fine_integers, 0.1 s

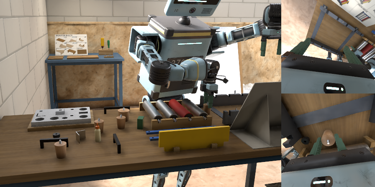R 356 -22 905, 1 -1 -100, 96 -26 2, 42. L 500 244 1185, 0 1 -100, 0 -100 -1, 110. Base. Camera 1462 -1013 1363, -85 45 -27, 46 89 1
35595,-2191,90486,24866,18981,123,4223,49971,24366,118460,-31324,13,57,11000,0,0,0

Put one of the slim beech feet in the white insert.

35596,-2192,91286,24870,18981,119,3636,49971,24365,118463,-31324,13,55,11000,-3,-1,0
